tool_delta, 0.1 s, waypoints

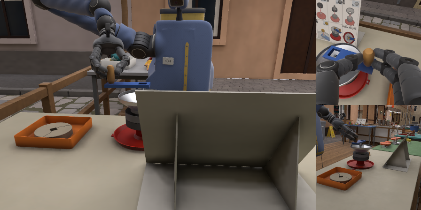R -161 146 777, 18 56 -81, -98 2 -20, 17, tips 0 -21 176, 15 19 178, -15 18 178. Base. Camera 1185, 0 32 95, 100 0 0

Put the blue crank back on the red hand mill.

R492501504498499499486t500527487i500477491m500479491 B500500500
